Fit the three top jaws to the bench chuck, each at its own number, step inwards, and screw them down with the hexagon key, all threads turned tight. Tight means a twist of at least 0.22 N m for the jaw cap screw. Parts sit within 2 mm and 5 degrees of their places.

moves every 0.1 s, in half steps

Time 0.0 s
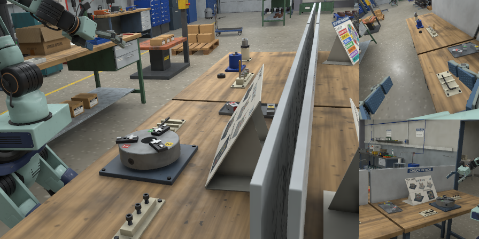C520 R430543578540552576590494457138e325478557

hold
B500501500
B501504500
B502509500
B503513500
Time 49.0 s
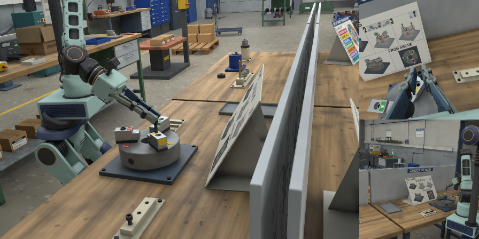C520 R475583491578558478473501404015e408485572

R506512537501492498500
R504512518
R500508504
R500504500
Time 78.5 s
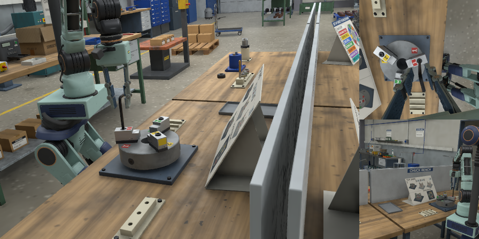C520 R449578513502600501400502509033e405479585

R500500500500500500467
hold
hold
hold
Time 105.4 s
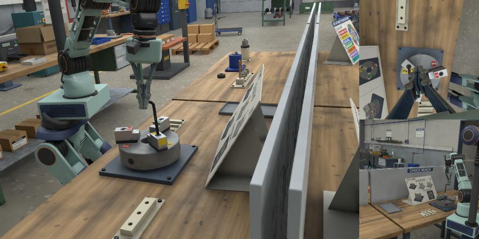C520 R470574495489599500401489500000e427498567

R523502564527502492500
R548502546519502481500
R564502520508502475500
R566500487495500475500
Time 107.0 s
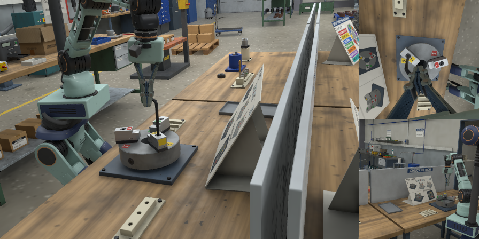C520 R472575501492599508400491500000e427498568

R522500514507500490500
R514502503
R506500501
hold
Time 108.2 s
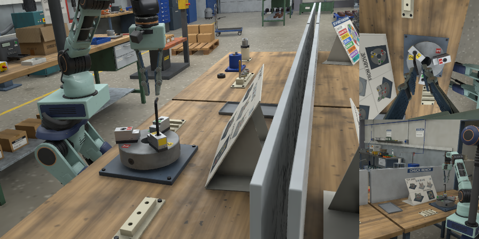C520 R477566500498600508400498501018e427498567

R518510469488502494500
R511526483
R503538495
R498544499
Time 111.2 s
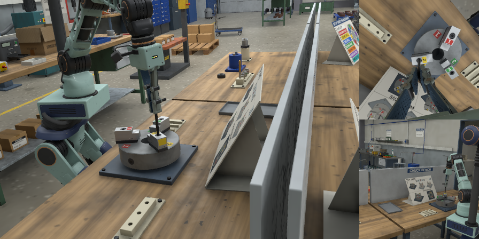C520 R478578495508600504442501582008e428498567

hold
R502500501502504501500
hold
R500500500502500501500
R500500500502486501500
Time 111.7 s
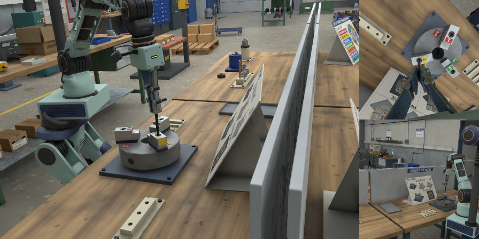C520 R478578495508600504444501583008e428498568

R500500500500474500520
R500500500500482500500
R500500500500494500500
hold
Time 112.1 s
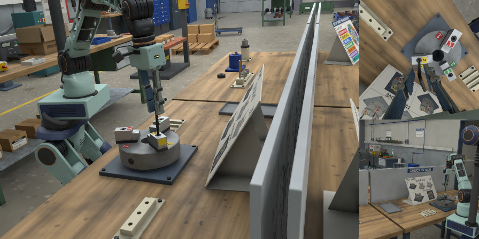C520 R478578495507600505434501575028e428499567

hold
hold
hold
hold
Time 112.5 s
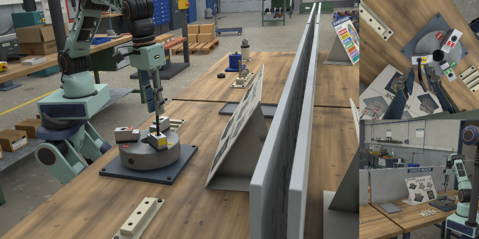C520 R478578495507600505434501575028e428499567

R497502501499518488500
R496504503496538478500e473460534
R494504503496552469500
R497504505501558464500
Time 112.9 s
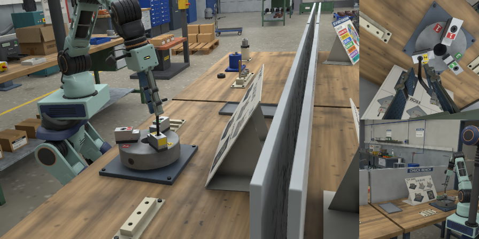C520 R478579496522598499455511589028e423492572

R494506503505558460500
R495506504508556459500
R495504504510552463500
R498504504511544465500
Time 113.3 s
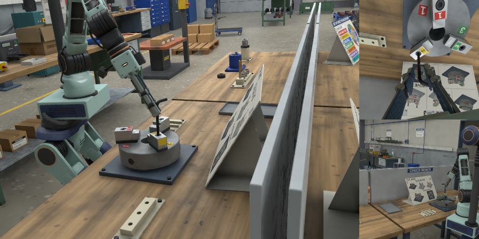C520 R477580496547588490500512599028e413484578

R498504504511536470500
R499502502510526476500
R499500502506514485500
R500500500504506493500
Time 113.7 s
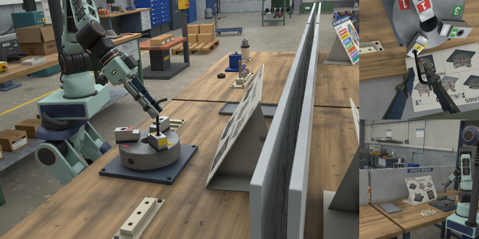C520 R476581496559579484522503598028e407482579

R500500500
hold
R500500500500500500500
hold
hold
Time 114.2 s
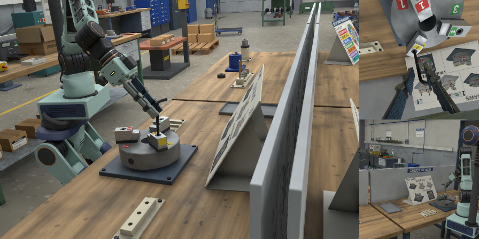C520 R476581496560578484523502597028e407482579

R497498501497500501500
R493498501495500502472
hold
hold
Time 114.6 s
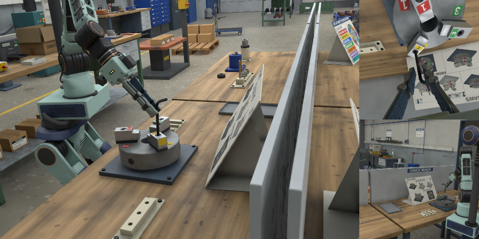C520 R475580497559578482523504597015e407481580

hold
hold
hold
hold
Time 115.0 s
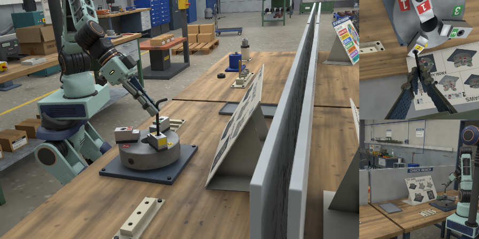C520 R475580496559579483523504597007e407481580

hold
R500484500
R499470502502500501500
R498462517509504500500
R498468535522510498500
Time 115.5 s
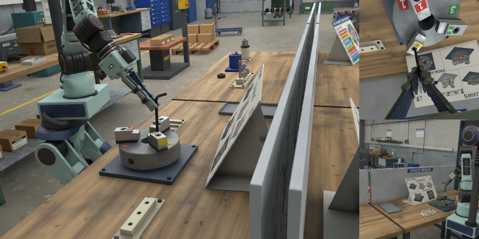C520 R475575498559579484524501597007e406480583

R498472560536520496500
R497474580548528498500
R494480594556530500500
R495486597558530501500
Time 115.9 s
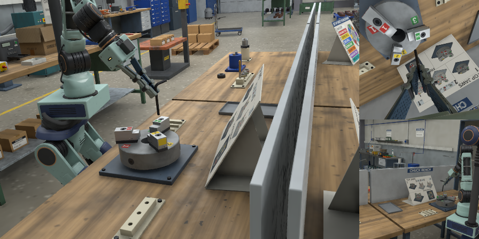C520 R474570514559581500541470586007e403477589

R496492599561532505500
R496496599562532507500
R497500597559532508500
R496504599560532511500
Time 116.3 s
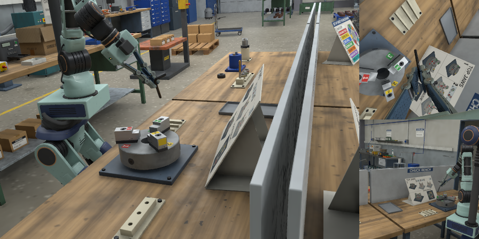C520 R473568536557579521561441552007e401475594

R495512597558530514500
R495524597559528517500
R496540595558526519500
R497556589553524519500
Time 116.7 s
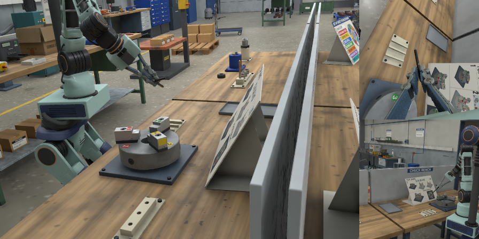C520 R472573557555572542576436510007e402475594

R497574575544520519500
R496584563536516517500
R497592553531514514500
R497596544525510513500
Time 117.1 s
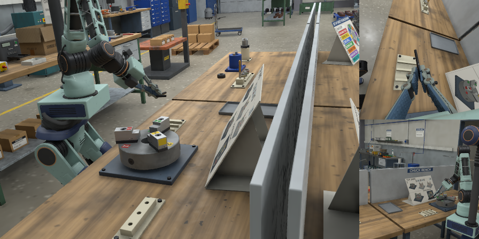C520 R471591571553564555583448481007e411480586

R498590535520508510500
R498586535518508509500e556546453
R499576529515508510500
R498564521511506508500
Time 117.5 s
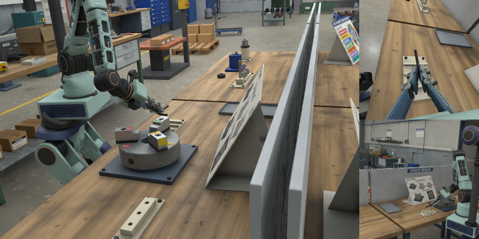C520 R471608578552560561585457470007e422490575

R497548514506502505500
R499534506504502502500
R501520503
R500510500500500500500
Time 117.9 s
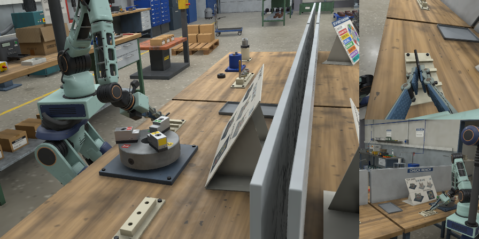C520 R471618581552558563586461466007e427496570

hold
hold
hold
R500508500
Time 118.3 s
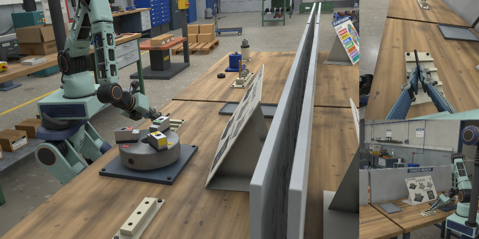C520 R471619581551559563586461467007e427496570

R500518500
R498520499
R499516497501500498500
R500510500
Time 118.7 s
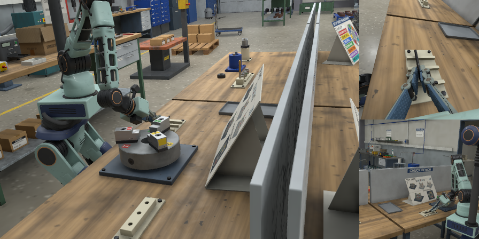C520 R471623581552558563585460467007e429499567

hold
R501504498
hold
hold
R500504500499500502510
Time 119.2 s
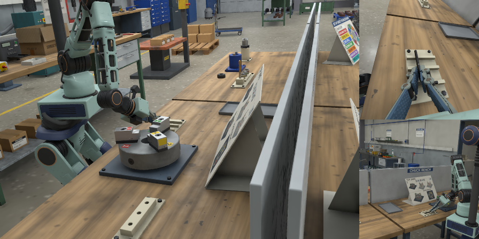C520 R471623581552558563585460467007e429500567

R500504500499500502509
hold
hold
hold
hold
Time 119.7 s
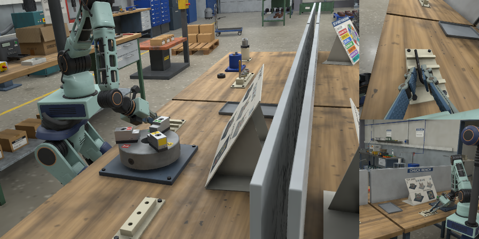C520 R471623581551559563586460467016e429500567

R497466494
R492430489500500500540
R482410482500500500540
R477404475502500501540
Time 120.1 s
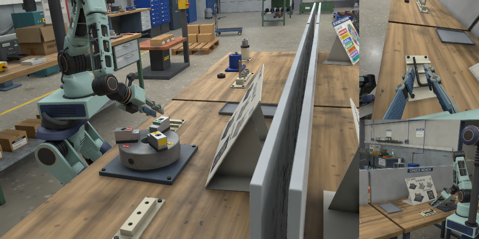C520 R468608577551559562586460467034e422491573

R476410472502500501540
R479420475502500501540
R483434480503498499540
R486448484501498498532
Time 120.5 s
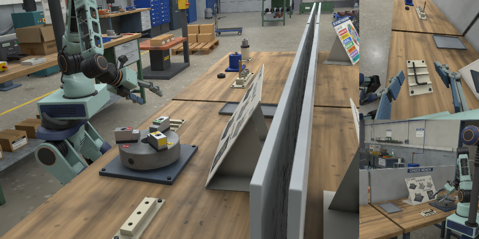C520 R464591572551558563586461467090e413483581

R492468489
R497486494
R501496498502500501500
hold
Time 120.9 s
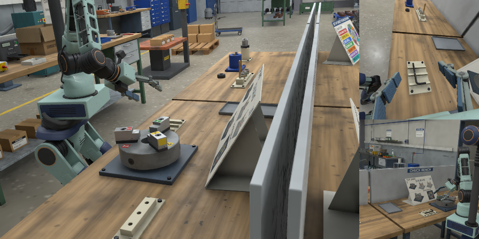C520 R463588571551558563586461467101e411481583

R500500500
hold
hold
hold
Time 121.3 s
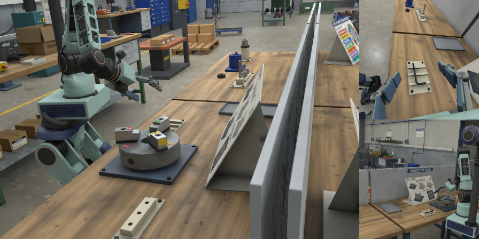C520 R463588571551558563586461467101e411481583

hold
hold
hold
hold
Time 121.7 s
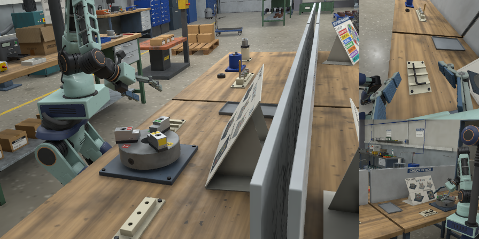C520 R463588571551558563586461467101e411481583

hold
hold
hold
hold
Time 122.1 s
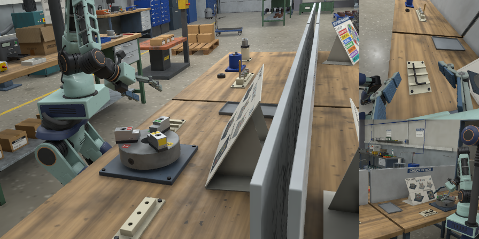C520 R463588571551558563586461467101e411481583

done
